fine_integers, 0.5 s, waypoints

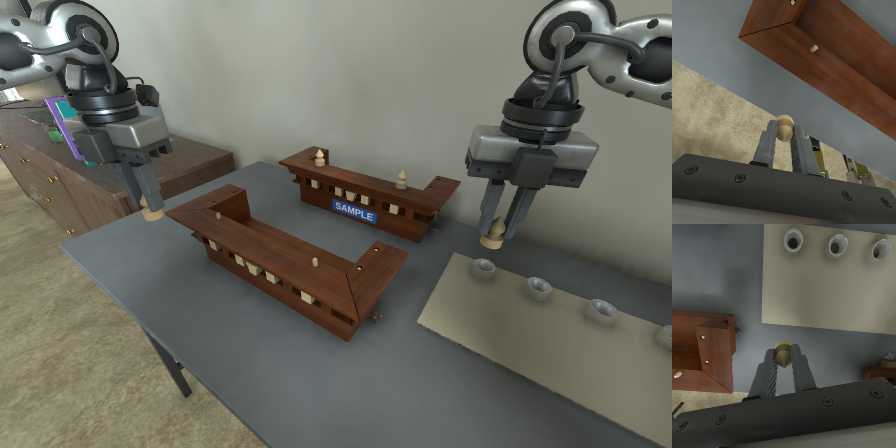R 459 -169 1028, 0 0 -100, -18 -98 0, 19. L 474 330 1028, 0 0 -100, -18 -98 0, 19. Base. Head 6 34. Camera 129 9 1240, 82 9 -56, 10 -99 0
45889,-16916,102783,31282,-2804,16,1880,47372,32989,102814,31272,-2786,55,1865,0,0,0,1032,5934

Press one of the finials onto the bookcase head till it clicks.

45782,-17008,102803,31289,-2813,38,36,47362,32917,102816,31273,-2783,63,1,456,0,163,1012,5942
